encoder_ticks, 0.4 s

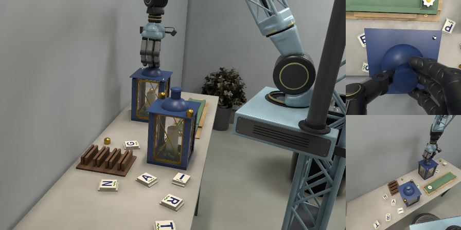R joints -12 28 -27 101 18 56 -131, 696 -93 276, -2 4 -100, -30 95 5, 31, tips 0 -26 176, 30 18 177, 0 28 179, -30 18 177. Torso joints 580. Camera -131 1209 651, 44 -81 -38, -87 -50 7
1917,2371,1737,3202,2252,2685,559,31,0,-26,176,30,18,177,0,28,179,-30,18,177,580

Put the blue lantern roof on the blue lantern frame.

1918,2372,1738,3204,2252,2682,558,16,0,-19,174,30,18,177,0,17,176,-30,19,177,580
